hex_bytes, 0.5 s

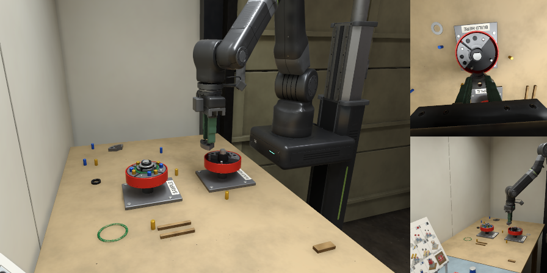R 14 254 776, -1 100 0, 33 0 -94, 26. Base. Camera 395, 0 31 95, 100 -1 0

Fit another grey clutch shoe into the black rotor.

8C37F882D80E80A7E4FD8800800800
